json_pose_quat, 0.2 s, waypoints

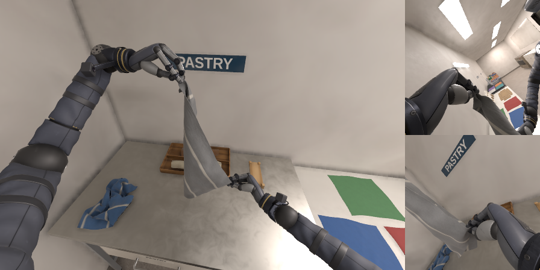R 534 -33 1128, 7 98 -18, 99 -4 16, 0, tips 14 46 123, 23 51 126, 4 48 124, -13 47 122, -27 49 109. L 545 139 1520, -5 -79 -61, 5 61 -79, 0, tips 13 -51 122, 23 -50 126, 4 -49 125, -13 -47 122, -28 -49 109. Base. Head 9 37. Camera 136 13 1654, 79 12 -60, 15 -99 0
{"right": {"position": [0.534, -0.033, 1.128], "rotation": [0.396, -0.518, -0.567, -0.503], "gripper": 0.000, "thumb": [0.014, 0.046, 0.123], "index": [0.023, 0.051, 0.126], "middle": [0.004, 0.048, 0.124], "ring": [-0.013, 0.047, 0.122], "little": [-0.027, 0.049, 0.109]}, "left": {"position": [0.545, 0.139, 1.520], "rotation": [0.013, -0.033, -0.897, 0.440], "gripper": 0.000, "thumb": [0.013, -0.051, 0.122], "index": [0.023, -0.050, 0.126], "middle": [0.004, -0.049, 0.125], "ring": [-0.013, -0.047, 0.122], "little": [-0.028, -0.049, 0.109]}, "base": [0.000, 0.000, 0.000], "head": [0.149, 0.648]}

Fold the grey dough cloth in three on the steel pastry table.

{"right": {"position": [0.537, -0.060, 1.150], "rotation": [0.350, -0.519, -0.596, -0.503], "thumb": [0.018, 0.072, 0.110], "index": [0.019, 0.032, 0.118], "middle": [0.005, 0.043, 0.121], "ring": [-0.013, 0.048, 0.122]}, "left": {"position": [0.545, 0.153, 1.515], "rotation": [-0.006, 0.006, -0.896, 0.444], "thumb": [0.018, -0.073, 0.110], "index": [0.019, -0.032, 0.117], "middle": [0.005, -0.041, 0.121], "little": [-0.028, -0.050, 0.109]}}
